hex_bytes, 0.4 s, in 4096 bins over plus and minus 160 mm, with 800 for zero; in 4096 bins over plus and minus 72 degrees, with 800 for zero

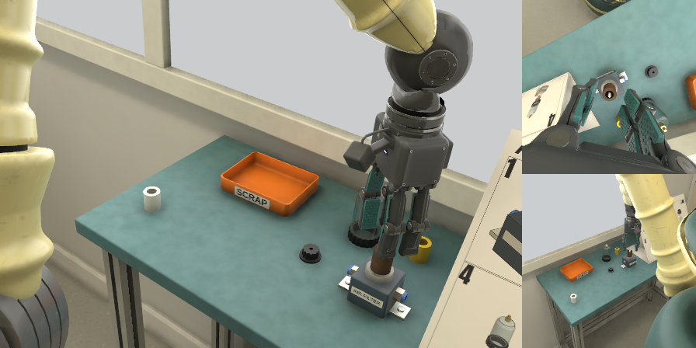R 183 430 549, 0 100 0, -23 0 97, 46. Camera 1353, 3 54 84, 100 -5 0

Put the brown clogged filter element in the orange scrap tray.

7FB80C9308008007FF968
